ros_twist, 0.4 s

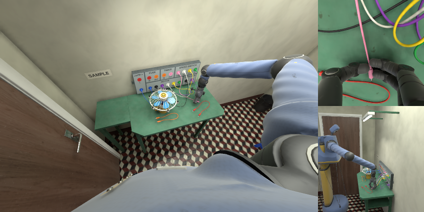R 736 -551 2, -3 -3 -100, 69 -72 0, 2, tips 0 -15 158, 15 5 159, -15 14 160. Base. Head -12 53. Camera 130 -25 854, 59 -13 -80, -22 -98 0

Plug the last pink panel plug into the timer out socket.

twist: {linear: {x: 0.000, y: 0.000, z: 0.000}, angular: {x: 0.00, y: 0.00, z: 0.00}}
gripper: {position: 0.000}
thumb: {thumb_x: 0.000, thumb_y: 0.014, thumb_z: -0.005}
index: {index_x: 0.000, index_y: -0.009, index_z: -0.005}
middle: {middle_x: 0.000, middle_y: -0.012, middle_z: -0.003}
cmd_vel: {linear: {x: 0.000, y: 0.000}, angular: {z: 0.000}}
head: {pan: 0.00, tilt: 0.00}
